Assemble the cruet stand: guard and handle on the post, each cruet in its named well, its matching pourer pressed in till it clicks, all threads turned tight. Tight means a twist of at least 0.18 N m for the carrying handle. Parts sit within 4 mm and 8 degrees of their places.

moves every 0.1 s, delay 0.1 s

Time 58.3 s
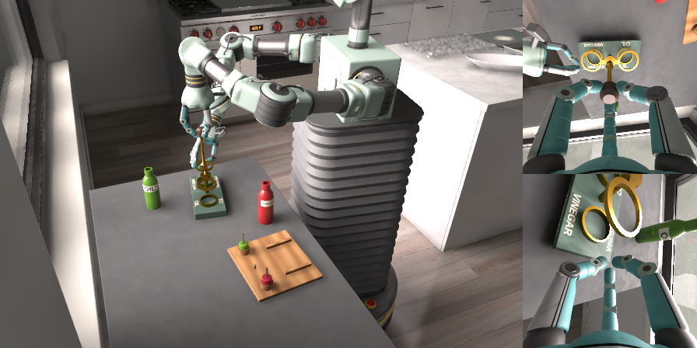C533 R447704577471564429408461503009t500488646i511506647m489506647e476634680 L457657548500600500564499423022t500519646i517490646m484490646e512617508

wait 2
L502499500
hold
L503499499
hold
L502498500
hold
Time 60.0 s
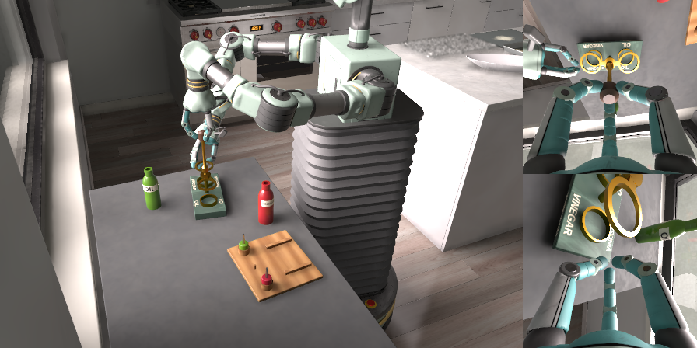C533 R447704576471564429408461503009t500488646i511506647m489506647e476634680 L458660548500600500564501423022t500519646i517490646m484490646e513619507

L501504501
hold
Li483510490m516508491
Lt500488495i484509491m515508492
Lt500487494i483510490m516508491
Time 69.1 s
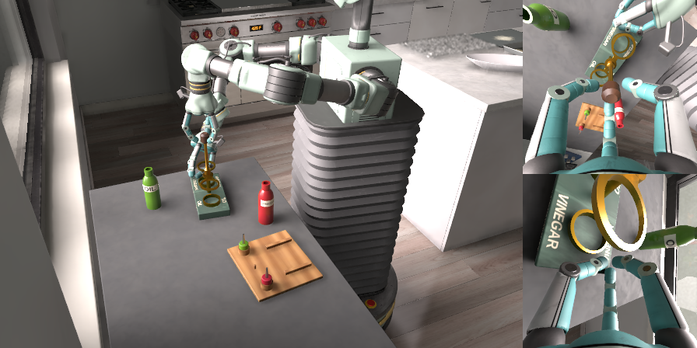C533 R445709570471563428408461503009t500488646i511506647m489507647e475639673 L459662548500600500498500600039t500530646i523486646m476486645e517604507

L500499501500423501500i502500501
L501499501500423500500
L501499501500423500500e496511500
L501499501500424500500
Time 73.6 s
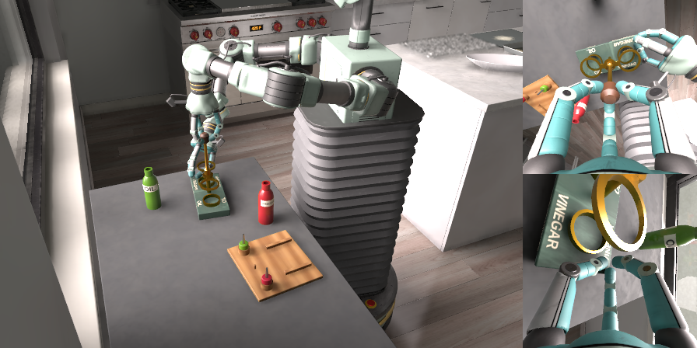C533 R445709570471563428408461503009t500488646i511506647m489507647e475639673 L459662548500600500469500595021t500519646i516490646m485490645e517604507

L500498501500576500500
L500498501500576500500t500483491i477513486m521513487
L500498500500577500500t500498499i497502499m503502499
L500498501500555500500t500501500i501500500m499500500
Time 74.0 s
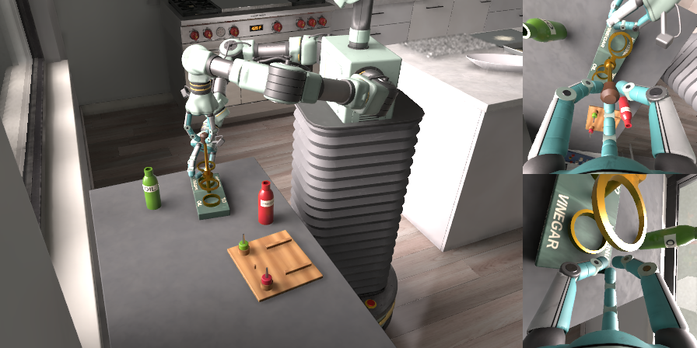C533 R445709570471563428408461503009t500488646i511506647m489507647e475639673 L459662548500600500554500584021t500519646i516490646m484490645e517601508

L501498501500508500500t500502500i502499500m498499500
L501499501500463500500t500503499i503499499m498498499e497507500
L501499500500435500500t500505500i505497500m496497500
L501500500500426500500t500506500i505497500m494497500
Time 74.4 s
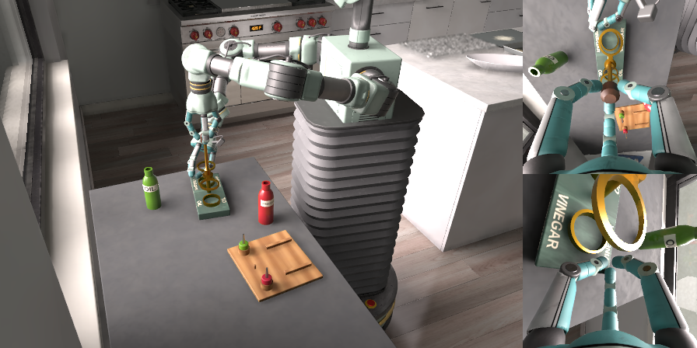C533 R445709570471563428408461503009t500488647i511506647m489507647e475639673 L459661548500600500567500574027t500522646i518489646m482489646e517601508

L500499500500424500500t500504501m495498501
L501500501500423500500
L500499501500423500500
L501499501500423500500i501500500
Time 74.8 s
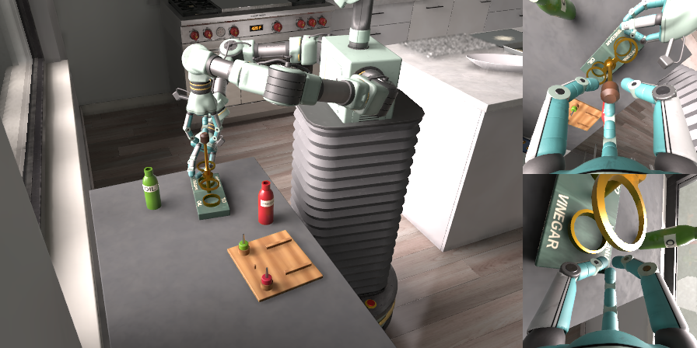C533 R445709570471563428408461503009t500488647i511506647m489507647e475639673 L459662548500600500487500599038t500528646i523486646m477486646e517603507

L500499500500423500500
L501499500500423500500
Rt500493502 L501499500500423500500e495513500
L501499501500423500500
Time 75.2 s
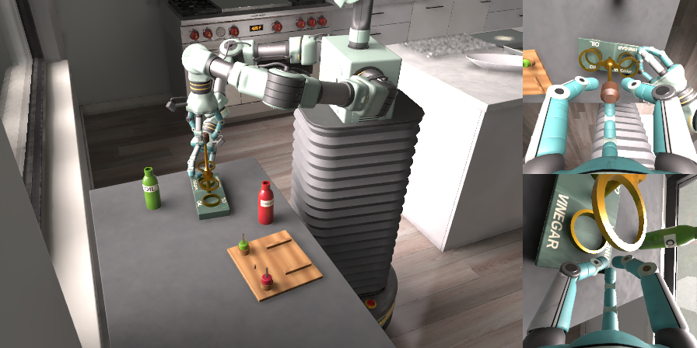C533 R445709570471563428408461503009t500488647i511506647m489507647e475639673 L459661548500600500409500542039t500528647i524486646m476486646e516607506

L500500501500423500500
L500499501500423500500
Rt500494503 L501499501500423500500
L501499501500424500500
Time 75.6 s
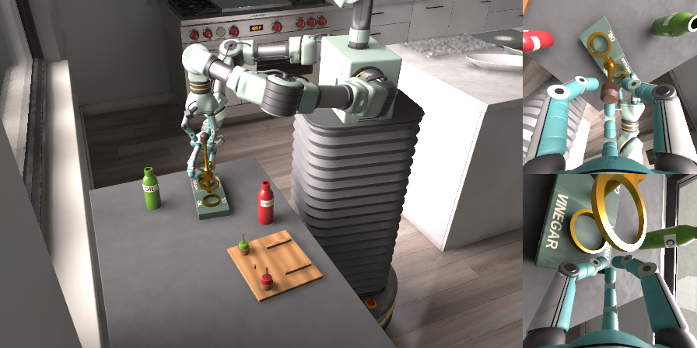C533 R445709569471563428408461503009t500488646i511506647m489507647e475639673 L459662548500600500406500466039t500528647i524486646m476486646e515610506

L501499501500424500500
L501499501500423500500
Rt500494503 L500499501500423500500
L500499501500423500500t500498499i498501499m502501499
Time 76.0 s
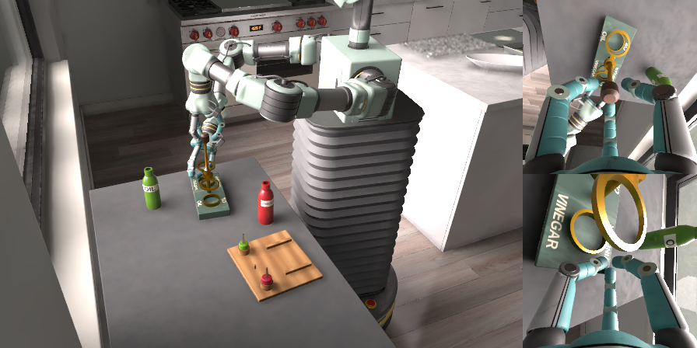C533 R445709570471563428408461503009t500488646i511506647m489507647e475639673 L459661548500600500477500403039t500528647i524486646m476486646e514614506

L500499500500423500500t500490496i488507495m512507495e495518502
L501499500500423500500t500494500i495503500m505503500
Rt500494503 L501499501500423500500t500498500i498501500m502501500
L500499501500435500500t500490496i486508493m514508493
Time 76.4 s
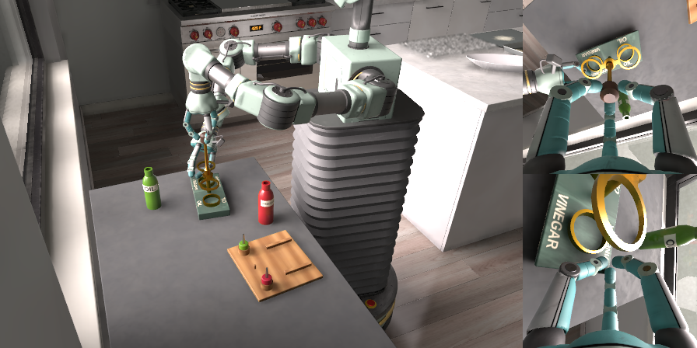C533 R445709570471563428408461503009t500488646i511506647m489507647e475639673 L459661548500600500561500421026t500521645i519490645m482489645e513620506

L500500501500458500500t500478487i471516479m528517479
Lt500472482i466519472m534520471
Lt500474484i467518474m532519474
L501498500
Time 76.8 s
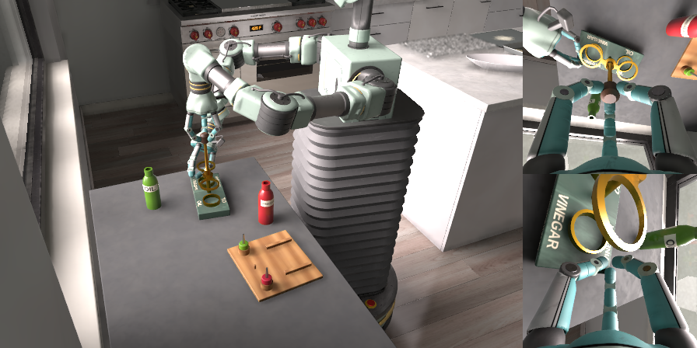C533 R445709570471563428408461503009t500488646i511506647m489507647e475639673 L459662548500600500591500458021t500519644i516491643m484491643e512622506

Li468518475
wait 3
L500497500
hold
hold
L500497501500524501500
L500497501500549501500
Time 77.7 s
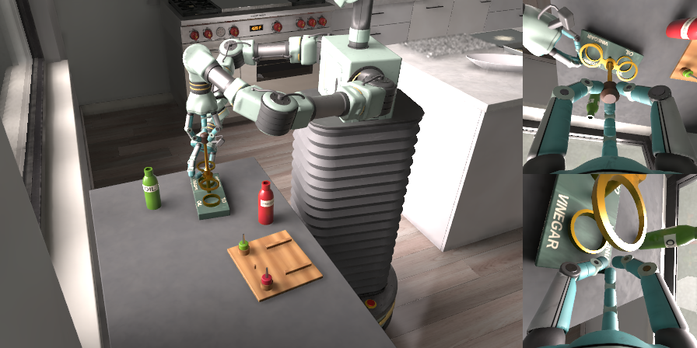C533 R445709570471563428408461503009t500488646i511506647m489507647e475639673 L459662548500600500589500454021t500519644i516491643m484491643e513621506

Rt500493503 L500497500500569500500
L500497500499575500500
L500497500499576500500
L500497500499576500500
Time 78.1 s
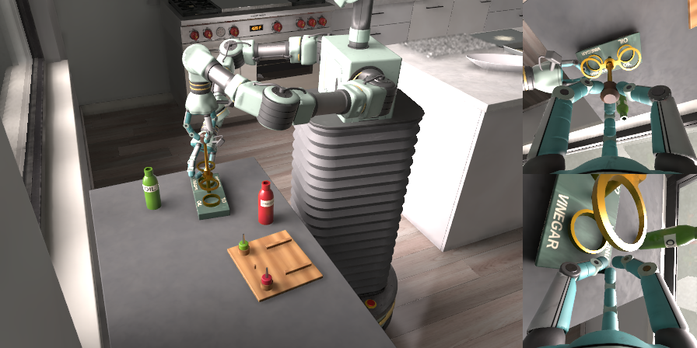C533 R445709570471563428408461503009t500488646i511506647m489507647e475639673 L459662548500600500527500404021t500519644i517491644m484491643e514616506

L500497500500577500500
L500497500500577500500
L500497500500577500500
L500497500500577501500
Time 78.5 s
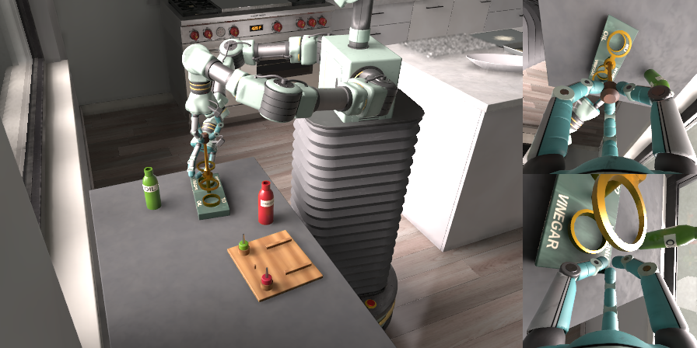C533 R445709570471563428408461503009t500488646i511506647m489507647e475639673 L459662548500600500442500419021t500519644i516491644m484491644e515612506

L500497500500577501500e501492502
L500497500500577501500
L500497500499577500500
L500497500499577500500
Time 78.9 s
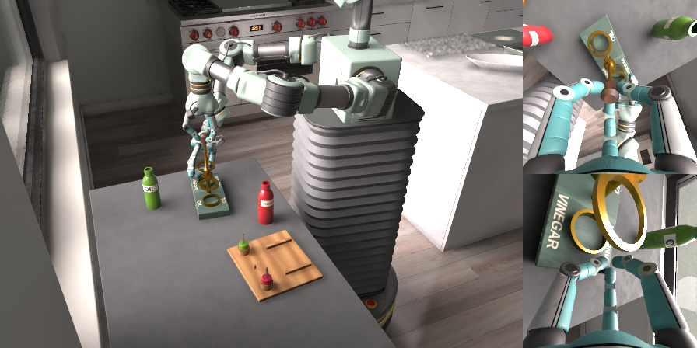C533 R445709570471563428408461503009t500488646i511506647m489507647e475639673 L459662548500600500400500494021t500519644i516491643m484491644e516609506

L500498500499577500500
L500497500500576500500
L500497500500576500500
L500497500500577500500
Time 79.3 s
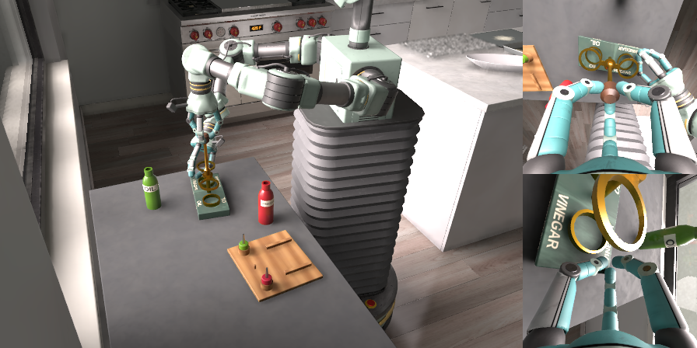C533 R445709570471563428408461503009t500488646i511506647m489507647e475639673 L459662548500600500432500573021t500519644i516491643m484491644e516605507

L500498501500577501500
L500498501500577501500t500475485m532517475
L500497501500577500500t500476486i470517477m531517477
L500497501499577500500t500482490i476513484m524513484
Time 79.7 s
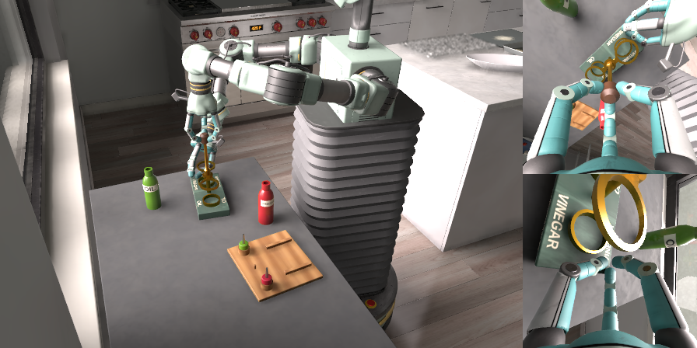C533 R445709570471563428408461503009t500488646i511506647m489507647e475639673 L459662548500600500515500599021t500519644i516491643m484491644e517602507

L500498501499577500500t500494497i491505496m509505496
L500498500500569500500t500501500i501500500m499500500
L501498500500528500500t500502500i502499500m499499500
L501498500500480500500t500502500i503498500m498498500
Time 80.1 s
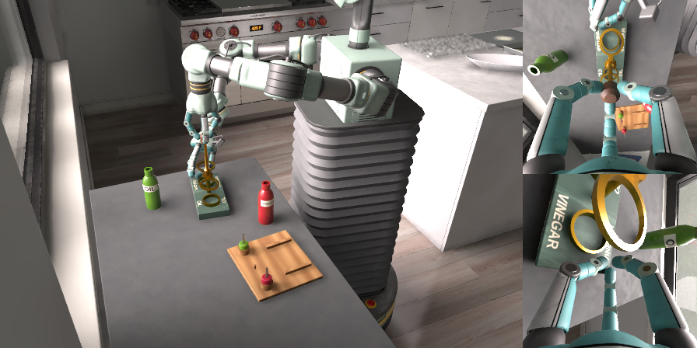C533 R445709570471563428408461503009t500488646i511506647m489507647e475639673 L459661548500600500578500562026t500522644i518490644m482490644e517600508

L501499501500443500500t500503500i503498500m497498500e497509499
Rt500493502 L501500501500428500500t500507501i506496501m493496501
L501500501500424500500t500507502i507496502m493496502
L501499500500423500500t500506502
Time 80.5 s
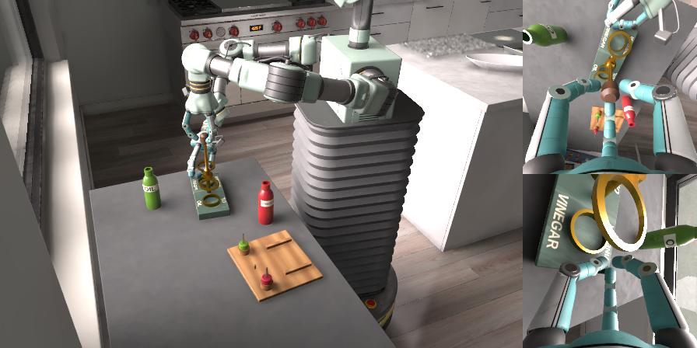C533 R445709570471563428408461503009t500488646i511506647m489507647e475639673 L459661548500600500518500598038t500528645i523487645m477487645e517603507

Rt500493503 L501499500500423500500i504498501m496498501
L501499501501423501500t500502501
L500500501500423501500
L500500501500423500500t500501500
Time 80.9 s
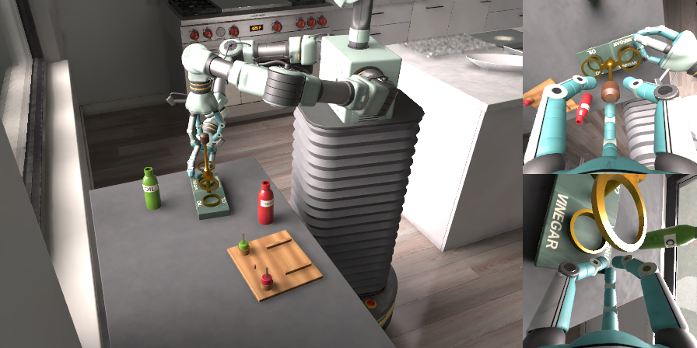C533 R445709570471563428408461503009t500488646i511506647m490507647e475639673 L459661548499600500435500576046t500531647i527485646m473485646e517605507

L501499501500423500500i501499501
L501499501501423500500
L501499501501423500500
L501499501501423500500e495515500
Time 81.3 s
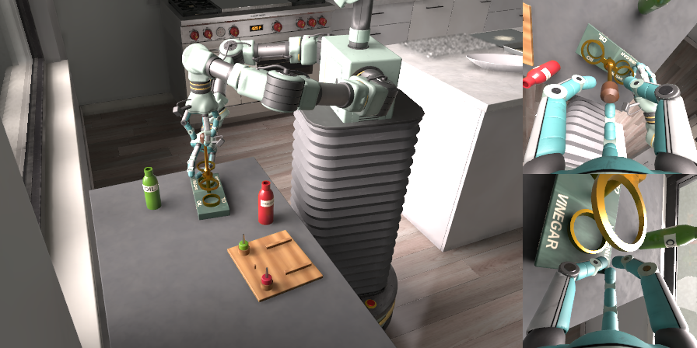C533 R445709570471563428408461503009t500488646i511506647m490507647e475639673 L459661548500600500400500508047t500531647i528484647m473485646e516607506

L500499501500423500500
Rt500494504 L500499501500424500500i498501499
L500499500500424500500t500496499i494504498m505503499
L501499501500423500500t500497500i497502500m502501500
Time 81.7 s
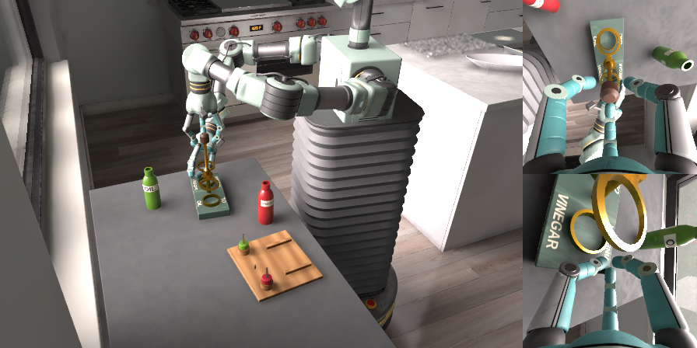C533 R445709570471563428408461503008t500488647i511506647m490507647e475639673 L459661548500600500439500421045t500531646i526485646m473485646e515612506

L501499500500423500500t500493498i491505497m509505497
L501500500500423500500t500484494i481511491m520511491
L500500501500423500500t500499500i499501500m501500500
L500499501501423500500t500493498i491505497m509505497
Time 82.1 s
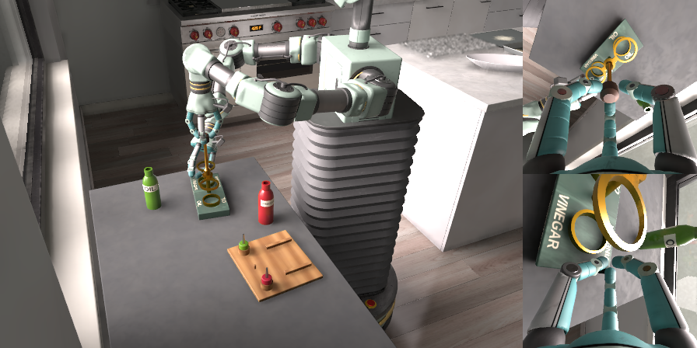C533 R445709570471563428408461503008t500488647i511506647m490507647e475639673 L459661548500600500524500403024t500521643i518491643m483490643e514616506

Rt500493502 L500499500501423500500t500486494i479511488m520511489
L500499500501428500500t500473484i466518474m532519475
L501499500500448500500i467518474m531518475
hold
